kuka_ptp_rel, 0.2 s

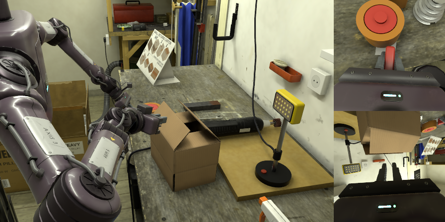R joints 55 68 -94 140 15 -38 61, 449 -52 304, 77 53 -37, -56 83 2, 15. L joints 63 71 -120 69 4 20 -100, 498 491 16, 55 -28 -78, -44 -90 1, 22. Torso joints 930. Base. Camera 191 -799 765, 31 82 -48, 94 -34 1

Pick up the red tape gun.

R: PTP_REL {A1 -0.10, A2 0.19, A3 -0.09, A4 0.17, A5 0.26, A6 0.09, A7 -0.24}
L: PTP_REL {A1 4.66, A2 4.20, A3 0.01, A4 5.15, A5 -4.75, A6 -0.79, A7 -2.47}
L: GRIP(0.0)
